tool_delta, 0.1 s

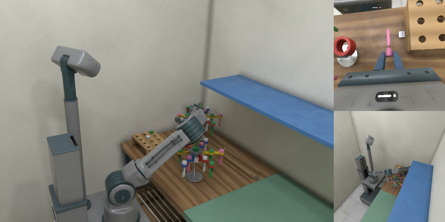R 81 867 1470, -42 84 -33, -55 6 84, 21. Base. Camera 934, 1 40 92, 100 -3 0

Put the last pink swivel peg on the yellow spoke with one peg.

R530510454507484514479 B500500500
